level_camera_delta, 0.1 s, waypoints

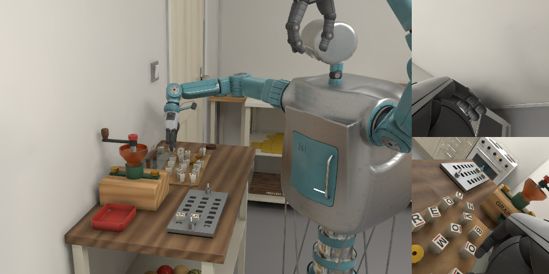R -128 534 1566, 0 100 0, -14 0 -99, 14, tips 15 26 124, 15 68 125, 6 43 74. L 194 65 778, 0 100 0, 88 0 47, 45, tips 15 -17 124, 21 -77 125, 4 -77 125. Base. Camera 1471, 0 30 95, 100 -1 0

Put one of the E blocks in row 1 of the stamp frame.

R499529508501500500499t500500500i501500500m500500500 L500500501500500500501t500500500i500499500m500500500 B500500500
